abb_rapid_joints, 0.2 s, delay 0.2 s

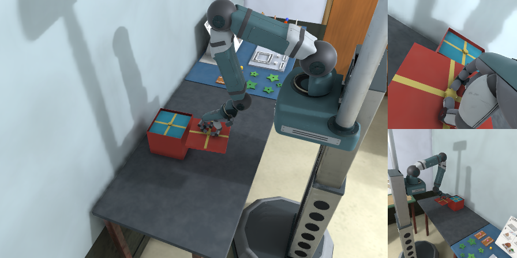R joints -6 64 137 -61 16, 419 61 162, 6 17 -98, 99 -12 4, 6, tips 18 31 107, 19 61 108, 7 44 63. Torso joints 905. Base. Camera 55 996 1213, 30 -64 -71, -92 -38 -4
MoveAbsJ [-5.9,63.5,136.5,-60.5,15.8], vmax, fine, tool0;
g_MoveTo 6.2;
Set_thumb [17.8,31.3,106.6];
Set_index [18.6,60.7,107.9];
Set_middle [6.6,44.4,63.1];
Set_torso [904.6];
Set_base [0.0,0.0,0.0];

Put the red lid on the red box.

MoveAbsJ [-3.2,57.6,124.8,-42.7,16.1], vmax, fine, tool0;
g_MoveTo 0.0;
Set_thumb [17.8,34.1,105.0];
Set_index [19.1,56.1,105.7];
Set_middle [6.6,44.5,63.1];
Set_base [-0.1,0.0,0.0];
